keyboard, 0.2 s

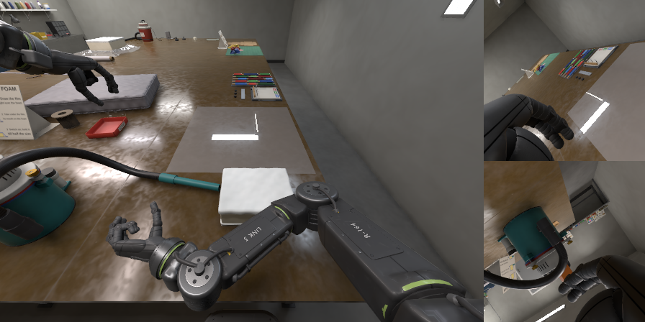R -228 327 177, -44 -13 89, -89 19 -42, 58, tips 12 4 104, 20 74 105, 5 74 105, -8 34 56, -18 33 50. L -342 156 409, 5 97 26, -20 26 -94, 38, tips 12 -14 104, 20 -65 105, 5 -65 106, -8 -34 55, -18 -33 50. Base. Head 0 43. Camera 569, 0 68 73, 100 0 0

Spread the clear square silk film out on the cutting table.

L> z15 thumb 0 11 1 index 0 -12 1 middle 0 -8 1 ring 0 -1 14 little 1 1 7
